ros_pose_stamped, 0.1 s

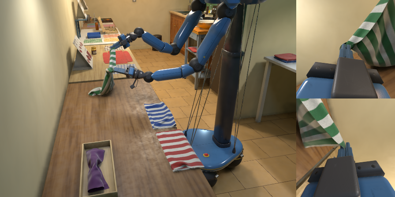R 751 -149 1124, 90 0 -44, 44 0 90, 5. L 749 61 1026, 93 -31 20, -14 -79 -60, 2. Base. Camera 846 1639 1540, -18 -89 -42, -98 20 -2
right_pose: {position: {x: 0.7508, y: -0.1493, z: 1.1240}, orientation: {x: 0.600, y: 0.601, z: 0.374, w: 0.372}}
right_gripper: {position: 0.0046}
left_pose: {position: {x: 0.7487, y: 0.0611, z: 1.0262}, orientation: {x: -0.558, y: 0.297, z: -0.765, w: 0.127}}
left_gripper: {position: 0.0020}
base: {forward: 0.0000, left: 0.0000, turn_left: 0.000}

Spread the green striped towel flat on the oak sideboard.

right_pose: {position: {x: 0.7259, y: -0.1498, z: 1.0977}, orientation: {x: 0.601, y: 0.604, z: 0.370, w: 0.371}}
right_gripper: {position: 0.0001}
left_pose: {position: {x: 0.7218, y: 0.0658, z: 1.0122}, orientation: {x: -0.558, y: 0.297, z: -0.765, w: 0.126}}
left_gripper: {position: 0.0000}
base: {forward: 0.0001, left: 0.0000, turn_left: 0.000}
